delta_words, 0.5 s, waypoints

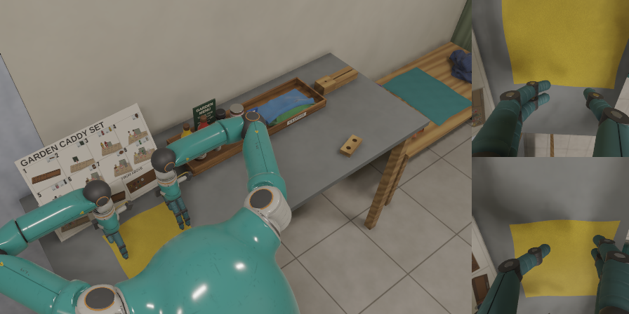R -210 1177 837, -1 100 -1, 60 0 -80, 65, tips 0 -9 145, 12 74 146, -12 74 147. L -372 1175 720, 0 100 0, 59 0 -81, 54, tips 0 63 147, 12 -8 146, -12 -8 146. Base. Camera 2074, 0 74 67, 100 0 0

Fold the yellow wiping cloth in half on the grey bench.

R right 2 down 10 open 1t500500500i500500501m500500500 L right 3 down 11 near 1 open 8t500508499i500500500m500500500 B500500500
